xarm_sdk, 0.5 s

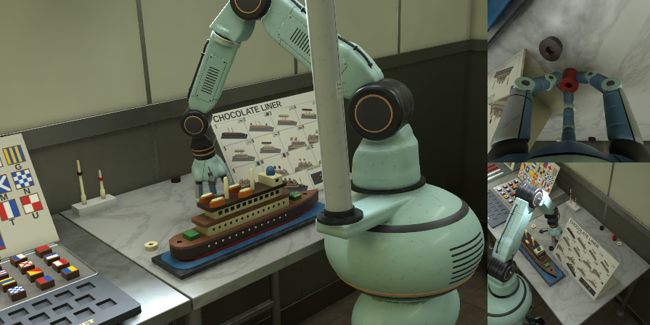R 423 140 853, 1 -17 -98, 86 50 -8, 26, tips 0 -20 146, 18 11 146, -20 11 146. Base. Camera -777 988 1430, 75 -59 -30, -63 -77 -6
arm.set_servo_cartesian([423.2, 139.9, 853.5, -175.3, 8.8, 120.6])
arm.set_gripper_position(156)
arm.move_thumb(0.0, -20.0, 146.2)
arm.move_index(17.7, 10.5, 146.0)
arm.move_middle(-19.6, 11.0, 145.9)
base.move(0.0, 0.0, 0.0)

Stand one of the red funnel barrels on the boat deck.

arm.set_servo_cartesian([407.5, 164.5, 943.9, -175.3, 8.8, 120.6])
arm.set_gripper_position(68)
arm.move_thumb(0.0, -10.2, 142.0)
arm.move_index(5.0, 3.2, 139.2)
arm.move_middle(-6.7, 4.0, 139.8)
base.move(0.0, -0.2, 0.0)
